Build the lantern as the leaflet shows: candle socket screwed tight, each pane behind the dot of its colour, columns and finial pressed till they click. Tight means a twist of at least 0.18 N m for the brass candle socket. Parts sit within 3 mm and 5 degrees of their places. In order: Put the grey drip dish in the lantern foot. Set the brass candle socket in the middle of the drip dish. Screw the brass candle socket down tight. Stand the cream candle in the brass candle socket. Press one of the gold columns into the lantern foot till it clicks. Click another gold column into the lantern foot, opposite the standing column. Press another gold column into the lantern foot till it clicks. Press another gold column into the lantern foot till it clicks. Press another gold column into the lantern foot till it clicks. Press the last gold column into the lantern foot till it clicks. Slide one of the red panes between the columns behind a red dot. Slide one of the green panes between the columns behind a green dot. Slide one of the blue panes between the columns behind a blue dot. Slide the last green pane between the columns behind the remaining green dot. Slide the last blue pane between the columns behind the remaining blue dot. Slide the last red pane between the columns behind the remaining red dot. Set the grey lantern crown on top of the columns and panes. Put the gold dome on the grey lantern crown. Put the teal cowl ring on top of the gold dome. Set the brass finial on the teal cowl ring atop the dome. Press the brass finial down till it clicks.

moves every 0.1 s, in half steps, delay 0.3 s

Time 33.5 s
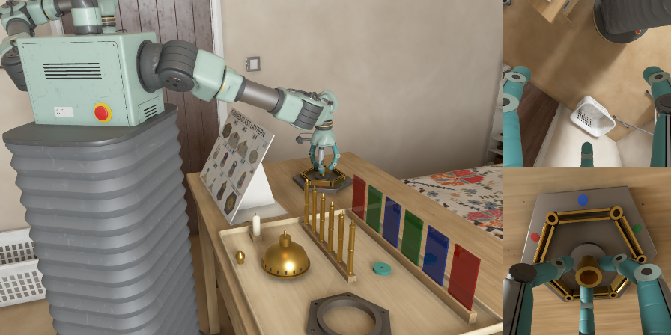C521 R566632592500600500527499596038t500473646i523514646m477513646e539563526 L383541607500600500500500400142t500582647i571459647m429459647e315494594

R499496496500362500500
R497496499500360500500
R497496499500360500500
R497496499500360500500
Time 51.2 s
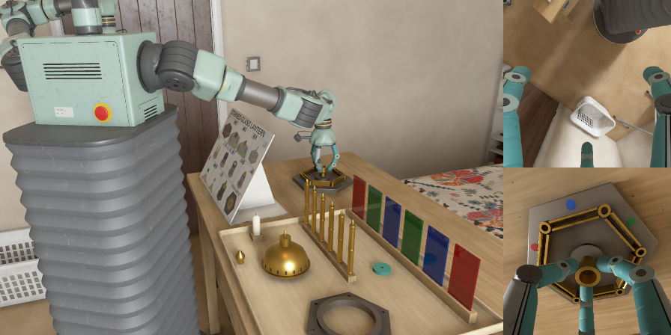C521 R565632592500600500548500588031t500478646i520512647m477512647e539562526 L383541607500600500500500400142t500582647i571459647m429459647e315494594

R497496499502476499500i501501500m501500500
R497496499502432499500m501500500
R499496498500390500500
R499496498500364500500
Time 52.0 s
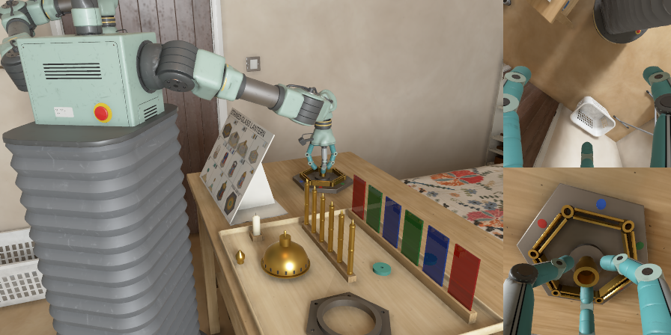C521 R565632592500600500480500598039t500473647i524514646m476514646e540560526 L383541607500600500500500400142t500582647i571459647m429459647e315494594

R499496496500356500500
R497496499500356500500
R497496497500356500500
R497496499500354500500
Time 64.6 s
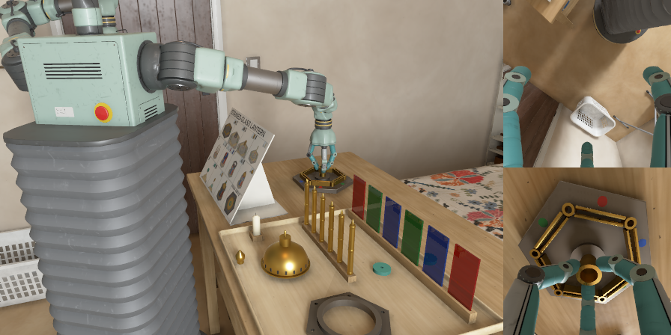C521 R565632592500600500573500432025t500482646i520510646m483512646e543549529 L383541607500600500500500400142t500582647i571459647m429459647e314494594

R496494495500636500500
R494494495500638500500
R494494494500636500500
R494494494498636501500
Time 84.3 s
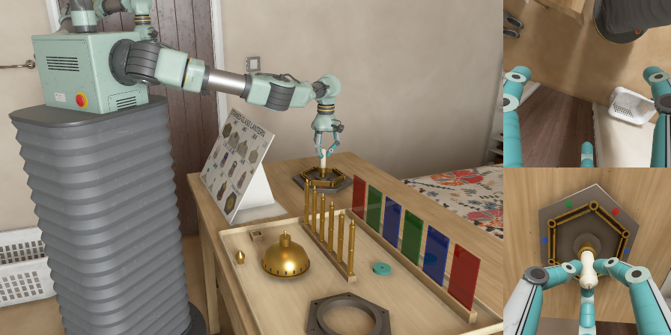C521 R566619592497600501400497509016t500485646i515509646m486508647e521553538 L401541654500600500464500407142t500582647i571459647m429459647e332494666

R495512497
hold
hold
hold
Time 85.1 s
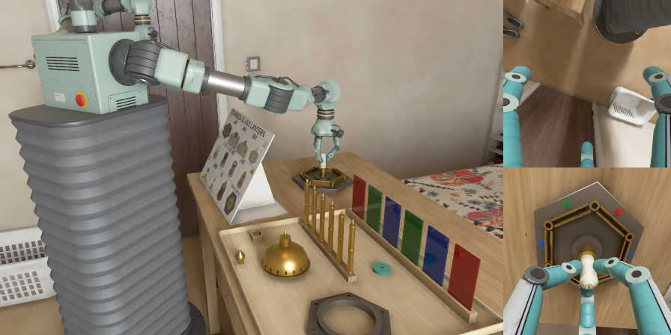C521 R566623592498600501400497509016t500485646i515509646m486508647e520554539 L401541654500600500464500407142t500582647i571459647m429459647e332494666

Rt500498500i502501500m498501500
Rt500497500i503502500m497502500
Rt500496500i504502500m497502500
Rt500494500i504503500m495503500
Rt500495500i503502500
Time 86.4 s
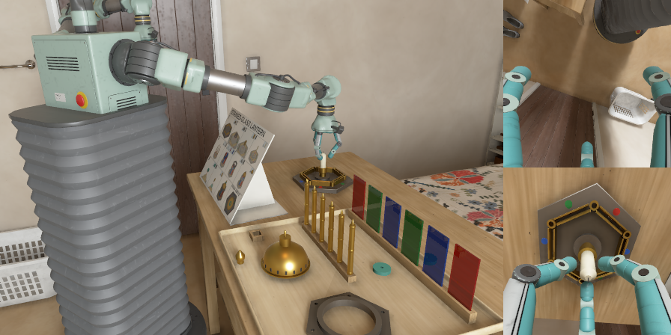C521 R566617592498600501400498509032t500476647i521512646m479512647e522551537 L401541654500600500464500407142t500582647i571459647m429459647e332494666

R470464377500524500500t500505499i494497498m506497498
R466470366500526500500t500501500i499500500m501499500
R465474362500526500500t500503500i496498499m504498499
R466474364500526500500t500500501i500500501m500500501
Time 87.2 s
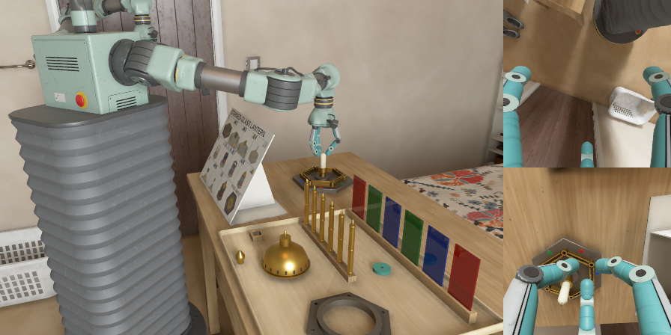C521 R558605557499600500405499532024t500480646i517510646m483510646e521542496 L401541654500600500464500407142t500582647i571459647m429459647e332494666

R466472364500526500500
R466474364500526500500
R466474364500528500500
R468474363500528500500
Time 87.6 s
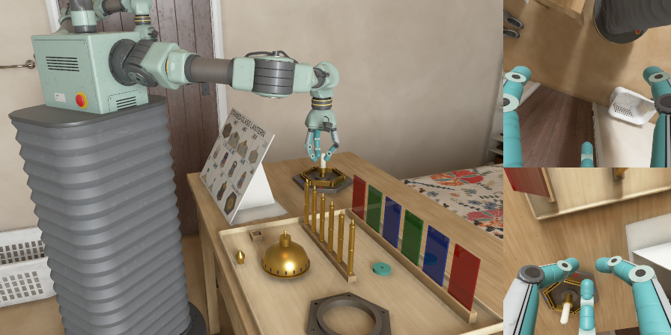C521 R553601534499600500412499547025t500480647i518510646m482510647e515527477 L401541654500600500464500407142t500582647i571459647m429459647e332494666

R468472363500528500500
R468478365500526500500
R468490370500526500500
R472508391498522501500
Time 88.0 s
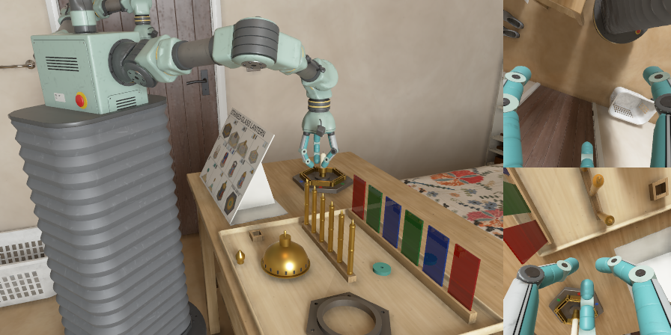C521 R548598512499600500420500560025t500479647i518510646m482510647e505509465 L401541654500600500464500407142t500582647i571459647m429459647e332494666

R481528426
R491532463
R496524487499502498500
hold
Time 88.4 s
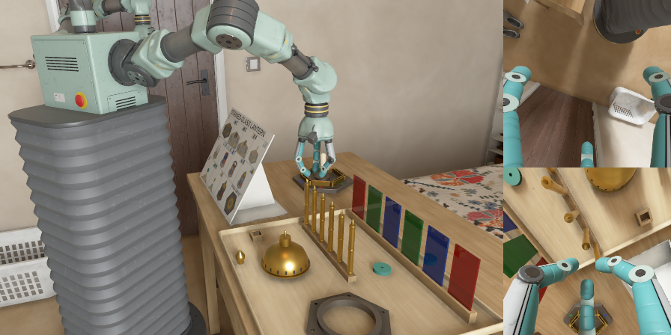C521 R544597494500600500428500569025t500479647i518510646m482510647e497501459 L401541654500600500464500407142t500582647i571459647m429459647e333494666

hold
R496496499500500500500
hold
hold
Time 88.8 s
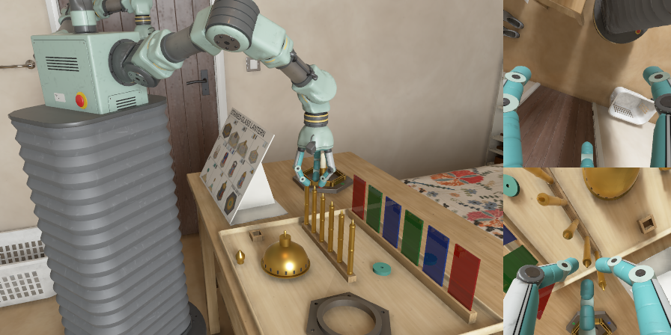C521 R544602491500600500429500571025t500479647i518510646m482510647e496502458 L401541654500600500464500407142t500582647i571459647m429459647e333494666

R497512499
R497528499
R496544499
R496546501
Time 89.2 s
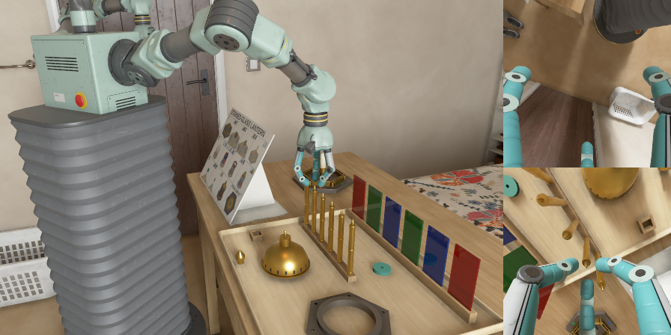C521 R544601491500600500429500571025t500479647i518510646m482510647e496502458 L401541654500600500464500407142t500582647i571459647m429459647e332494666

R496540501
R497528499
hold
R497504499
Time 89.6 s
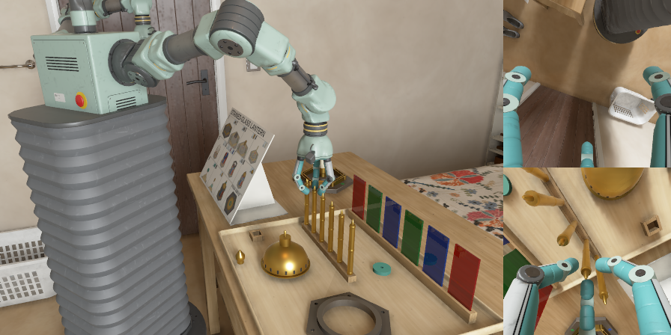C521 R544609491500600500429500571025t500479647i518510646m482510647e499506459 L401541654500600500464500407142t500582647i571459647m429459647e333494666

hold
Rt500505500i497498500m504498500
Rt500506500i496498500m504497500
Rt500506500i496498500m505497500
Rt500506500i496498500m505497500
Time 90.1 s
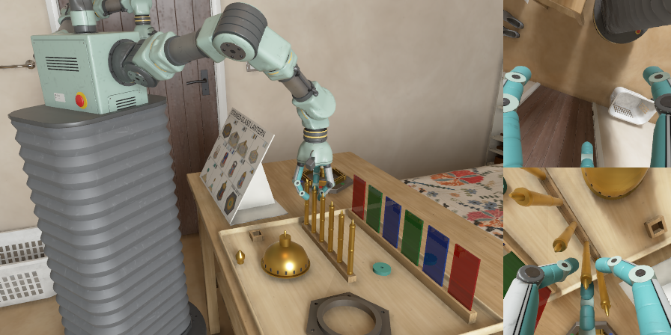C521 R544612491500600500429500571025t500480647i518510646m482510647e500507460 L401541654500600500464500407142t500582647i571459647m429459647e332494666

Rt500506500i496498500m505497500
Rt500506500i496498500m505497500
Rt500500499i496497500m500499499
Rt500506497i495497497m507495496
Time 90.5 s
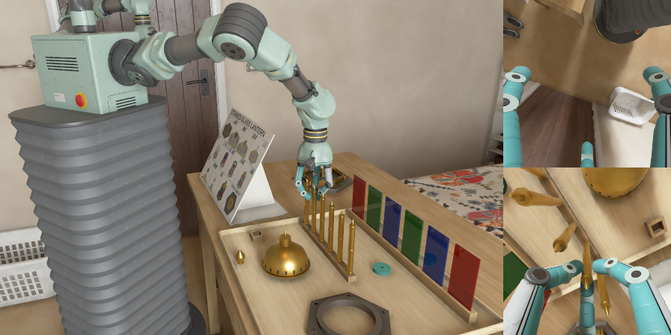C521 R544612491500600500429500571013t500487647i513508647m488507647e500507460 L401541654500600500464500407142t500582647i571459647m429459647e333494666

Rt500514492i486492490m517490489
Rt500518490i482490487m521488486
hold
Rt500516492i483490489
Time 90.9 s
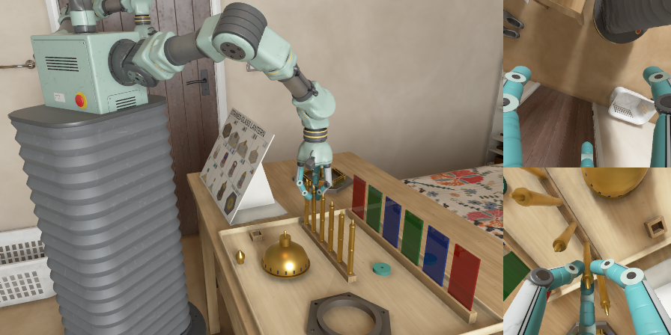C521 R544612491500600500429500571010t500488647i511506647m488507647e500507460 L401541654500600500464500407142t500582647i571459647m429459647e333494666

Rm520487487
Rt500515492
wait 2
R496478499
R497458503e486488490
R503434518
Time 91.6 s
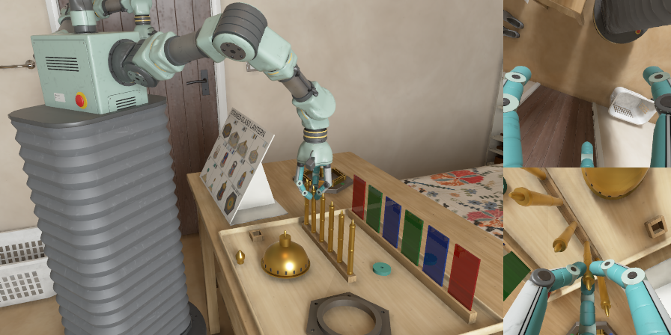C521 R544612491500600500429500571007t500490647i511506646m489507647e500507460 L401541654500600500464500407142t500582647i571459647m429459647e332494666

R511426543
R523442574t500517490i480489487m522486484
R532466603t500519488i478488484m525484482
R538488622t500521487i476486482m527483479
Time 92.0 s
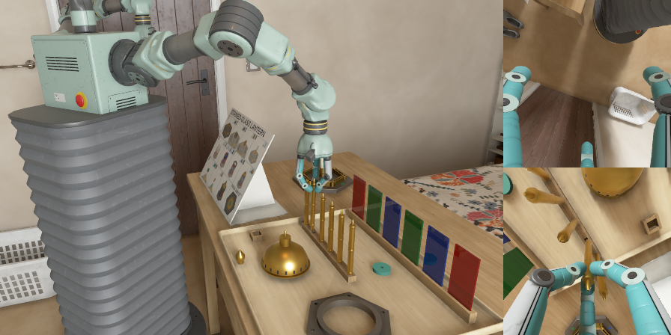C521 R545604494500600500429500571007t500490647i510506646m489507647e498504459 L401541654500600500464500407142t500582647i571459647m429459647e332494666

R541496630
R541498630
R539496630
R538496628
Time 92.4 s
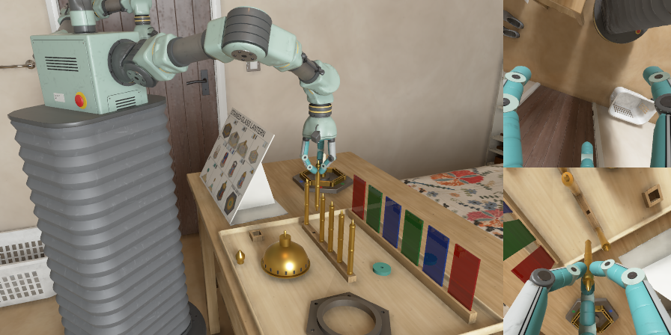C521 R551600512500600499429500571007t500491646i510506646m490507647e506511466 L401541654500600500464500407142t500582647i571459647m429459647e333494666

R538496628
R541498630e548614613
R541498630
R539496632
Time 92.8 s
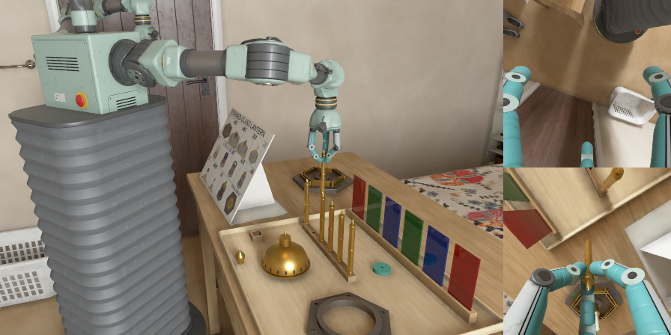C521 R558600534499600500429500571007t500491646i510506646m490507647e516529478 L401541654500600500464500407142t500582647i571459647m429459647e332494666

R539496630
R538498628
R535500619
R526510590
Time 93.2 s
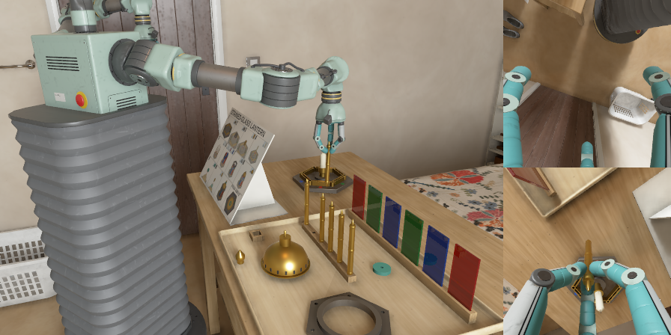C521 R565600555499600500429499571007t500491646i510506646m490507647e522543499 L401541654500600500464500407142t500582647i571459647m429459647e332494666

R514520557
R505520523
Rt500515492i482491489m521486486
Rm520487486
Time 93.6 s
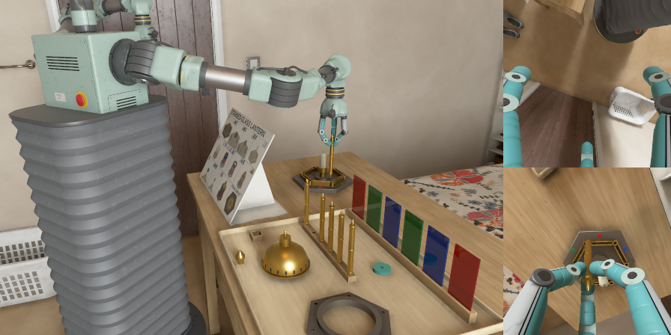C521 R570601571499600500429500571007t500491646i510506646m490507647e524545516 L401541655500600500464500407142t500582647i571459647m429459647e332494666

hold
hold
hold
hold
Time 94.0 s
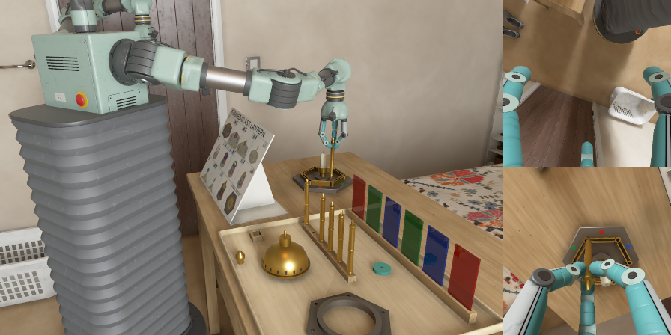C521 R571604573500600500429500571007t500491647i510506646m489507647e524547520 L401541654500600500464500407142t500582647i571459647m429459647e332494666

hold
R496496499
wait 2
R497498499501500497500
R499500496503502497500
R501504496
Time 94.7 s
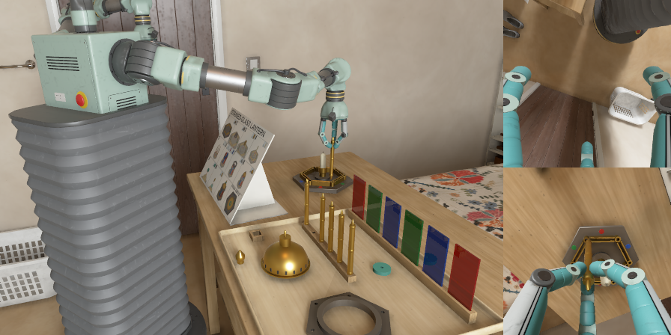C521 R571604573500600500429500571007t500491647i510506646m489507647e524547520 L401541654500600500464500407142t500582647i571459647m429459647e332494666

R498506494503502497500
hold
hold
hold
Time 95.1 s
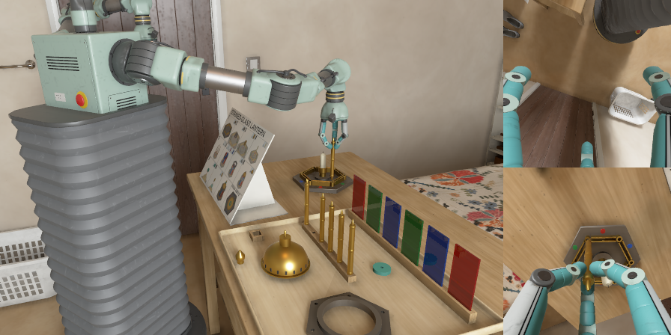C521 R571605573501600501430500571007t500491647i510506646m489507647e524547519 L401541654500600500464500407142t500582647i571459647m429459647e332494666

R498500501500498500500
R498504501
R498508501
R497510499
R496512499
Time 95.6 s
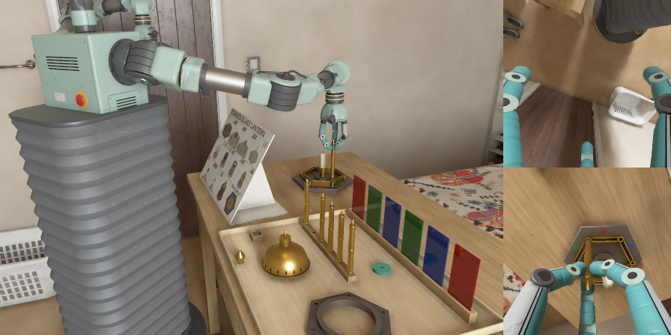C521 R572606573502600502430500571007t500491647i510506646m489507647e524548519 L401541654500600500464500407142t500582647i571459647m429459647e332494666

R496512499
R496512499
R497508499
R497508499
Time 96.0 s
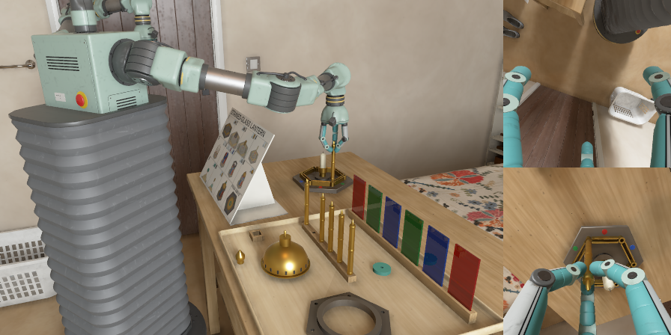C521 R572608573502600502429500571007t500491647i510506646m489507647e523549519 L401541654500600500464500407142t500582647i571459647m429459647e332494666

R497508499t499516491i481491489m522486485
Rt499518489i478490486m524485482
Rt499520488i476488484m526483480
R496502499t499521487i475488483m527483479
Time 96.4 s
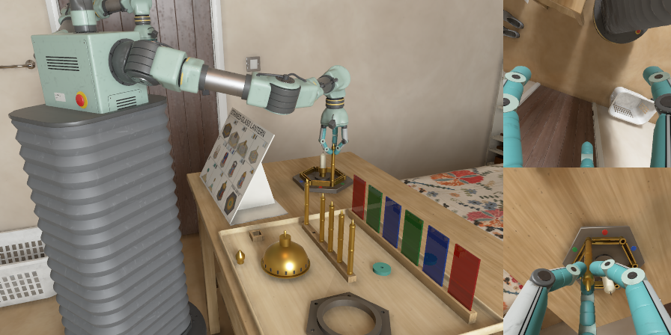C521 R572609573502600502429500571007t500491647i510506646m489507647e523550519 L401541654500600500464500407142t500582647i571459647m429459647e332494666

R496498499t499520488
R496496499t499520488
R498494501
hold
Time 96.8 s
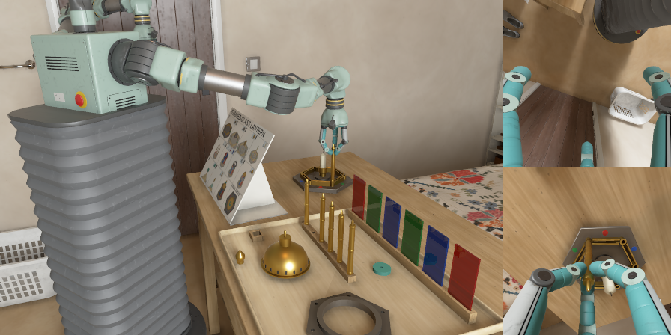C521 R572610573502600502429500571006t500491646i510506646m489507647e523550519 L401541654500600500464500407142t500582647i571459647m429459647e333494666

R496494499
hold
hold
hold
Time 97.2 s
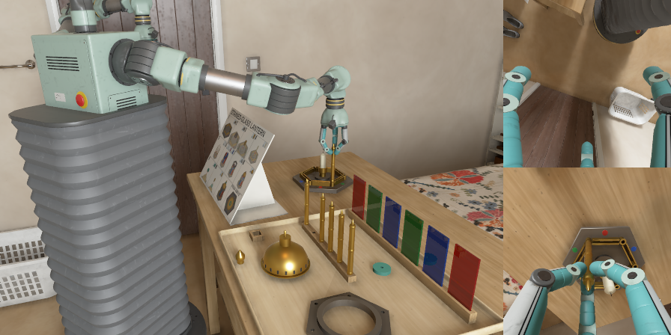C521 R572609573502600502429500571007t500491646i510506646m490507647e523550519 L401541654500600500464500407142t500582647i571459647m429459647e332494666

Rt500511494i487493492m515491491
R496496501t500499500i499500500m501500500
Rt500499500i501501500m499501500
Rt500498500i502501500m498501500
Rt500497499i503502499m497502499
Rt500491499i507504500m494503499
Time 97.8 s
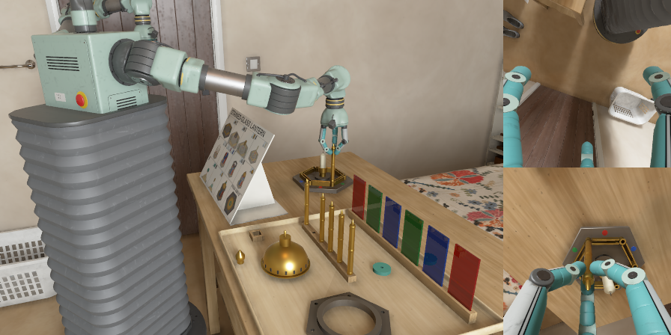C521 R572609573502600502429500571009t500489647i511507646m489507647e523550519 L401541654500600500464500407142t500582647i571459647m429459647e332494666

Rt500491500
Rt500495500i503502501m497501500
R497486497
R497470497
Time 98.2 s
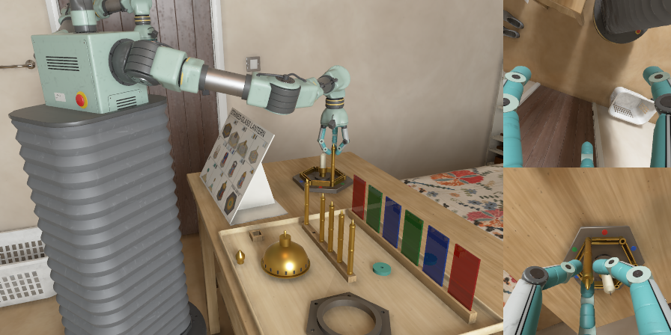C521 R572609573502600502429500571021t500482646i516509646m484510646e523550519 L401541654500600500464500407142t500582647i571459647m429459647e332494666

R497450497
R496438495
R489442472500496500500
R480456435500492500500
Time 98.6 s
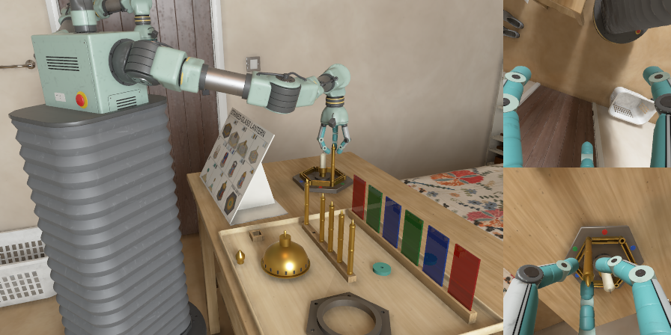C521 R572607573502600502429500571025t500479646i518511647m482510646e523549519 L401541654500600500464500407142t500582647i571459647m429459647e332494666

R470474398500488500500
R465486375500488500500
R462492365500486500500
R461496361499486503500
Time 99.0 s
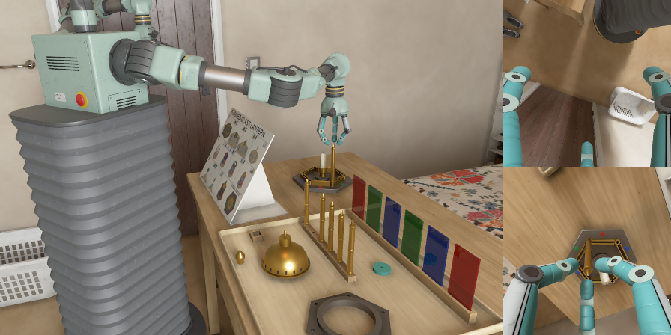C521 R570599567502600502428500569025t500479646i518511647m482510646e524545514 L401541655500600500464500407142t500582647i571459647m429459647e332494666

R461498361499486503500
R461498363499486503500
R461496363498486501500
R461496363498484501500e450398415
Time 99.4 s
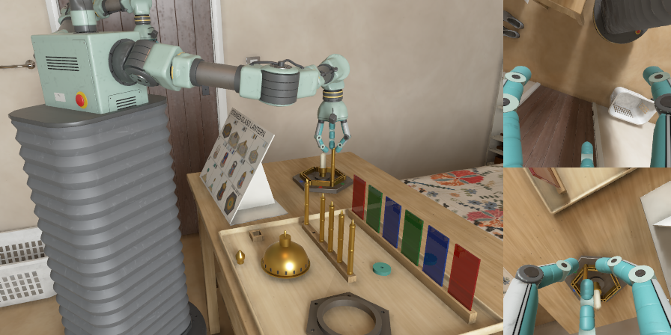C521 R564598542502600501422500562025t500479646i518511647m482510646e519536486 L401541654500600500464500407142t500582647i571459647m429459647e332494666

R461496361501484502500
R461498361501486502500
R461498361501486502500
R461498361498486501500
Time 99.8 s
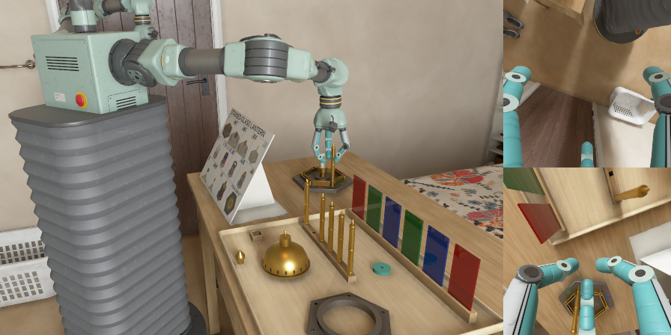C521 R558598520501600501416501555025t500479646i518511647m482510646e510518470 L401541654500600500464500407142t500582647i571459647m429459647e332494666

R461498363498486501500e443450451
R463498367498486501500
R468506384501488502500
R474514412501490502500
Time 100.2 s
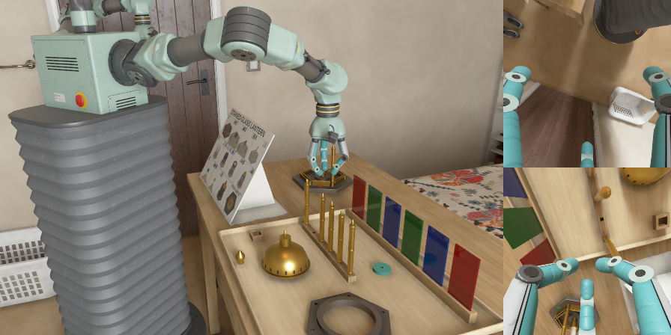C521 R552599500501600501413500549025t500479646i518511647m482510646e503508463 L401541654500600500464500407142t500582647i571459647m429459647e332494666

R483518445
hold
R495504491
hold
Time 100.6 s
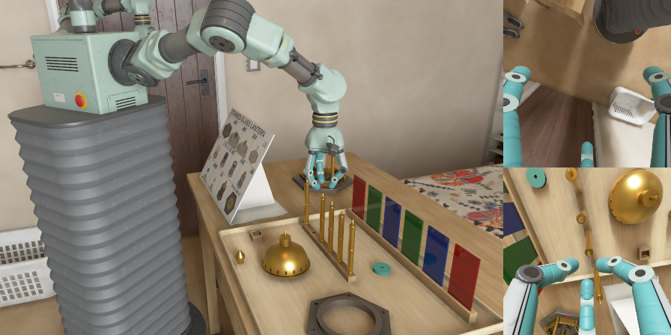C521 R547601480500600501409499542025t500479646i518511647m482510646e494503456 L401541654500600500464500407142t500582647i571459647m429459647e333494666

hold
hold
R497512499497500499500
R499528498
R500542500
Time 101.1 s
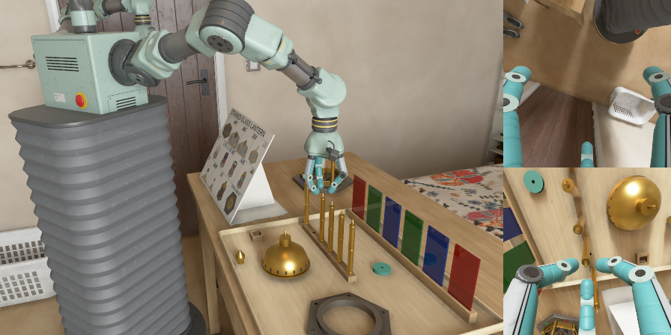C521 R547602479500600501409499542025t500479646i518511647m482510646e494503455 L401541654500600500464500407142t500582647i571459647m429459647e333494666

R498544501
R498538501
R496528499
hold
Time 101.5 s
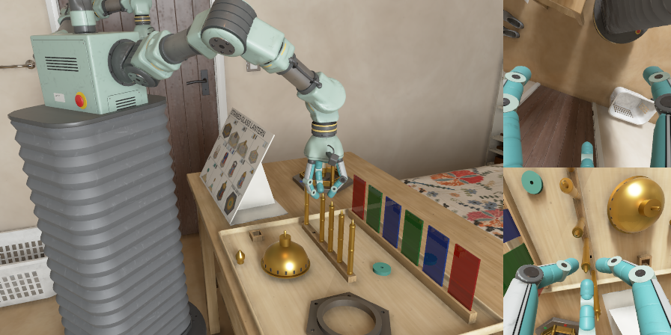C521 R547607479500600500409500542025t500479646i518511647m482510646e496505457 L401541654500600500464500407142t500582647i571459647m429459647e333494666

hold
hold
R498498501t500504500i497498500m503498500
Ri496497500m504498500
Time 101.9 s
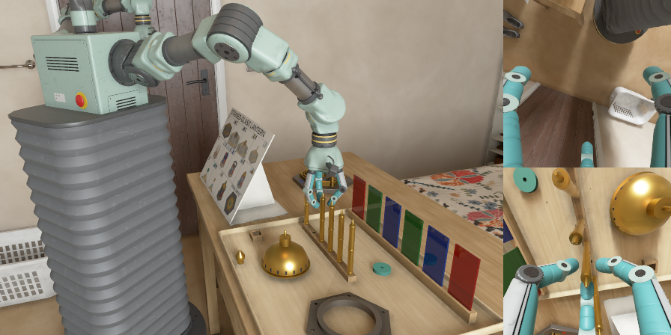C521 R547611479500600500409500542025t500479646i518511647m482510646e497507457 L401541654500600500464500407142t500582647i571459647m429459647e333494666

Rt500504500i496497500m504498500
Rt500504500i496497500m504498500
Rt500504500i496498500m504498500
Rt500504500i495498500m504498500
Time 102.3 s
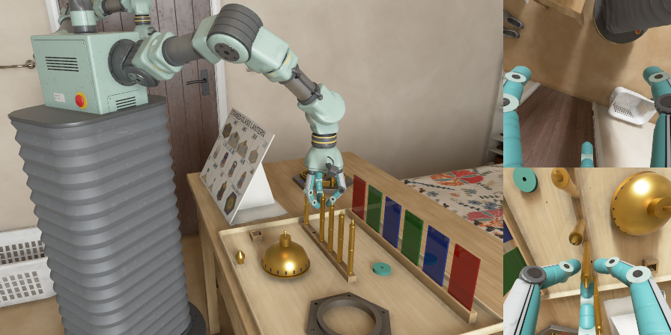C521 R547612479500600500409500542019t500483646i515509647m485509646e498507457 L401541654500600500464500407142t500582647i571459647m429459647e332494666

Rt500505500i495498500m504497500
Rt500503499i495497498m504497498
Rt500510494i486492491m514491491
Rt500518488i477486482m523486482
Rt500520487i475486480m526486480
